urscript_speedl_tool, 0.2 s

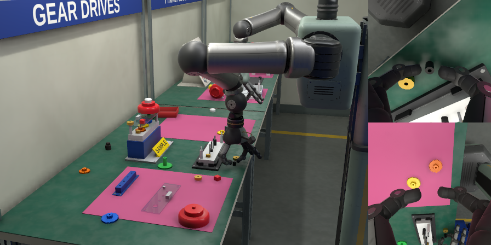R 233 506 1800, 0 100 0, 96 0 -27, 22, tips 0 -21 128, 23 103 129, 0 19 131, -23 100 131. L 177 637 1420, 0 100 0, -85 0 -53, 23, tips 0 21 129, 23 -102 129, 0 -19 131, -23 -103 129. Base. Camera 642, 0 32 95, 100 1 0

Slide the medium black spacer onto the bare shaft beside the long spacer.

speedl(in_tool([0.000, 0.000, 0.000, 0.00, 0.00, 0.00]), a=5) # right
rq_move(210) # right
set_thumb([0.000, 0.000, 0.000]) # right
set_index([0.000, 0.000, 0.000]) # right
set_middle([0.000, 0.000, 0.000]) # right
set_ring([0.000, 0.000, 0.000]) # right
speedl(in_tool([-0.001, 0.000, 0.020, 0.00, 0.00, 0.00]), a=5) # left
rq_move(209) # left
set_thumb([0.000, 0.000, 0.000]) # left
set_index([0.000, 0.000, 0.000]) # left
set_middle([0.000, 0.000, 0.000]) # left
set_ring([0.000, 0.000, 0.000]) # left
set_base([0.000, 0.000, 0.00])
